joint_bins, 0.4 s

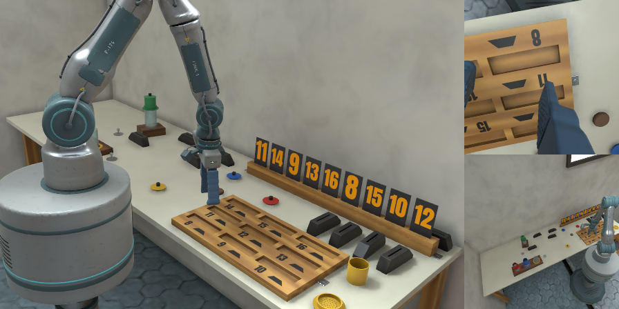R joints 19 27 136 18 17 -17, 387 -97 119, 3 9 -100, 34 94 9, 74. Torso joints 246. Base. Camera -304 -1155 740, 55 75 -37, 81 -58 3

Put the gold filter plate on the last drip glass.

171 142 99 121 146 93 210 128 128 128 128
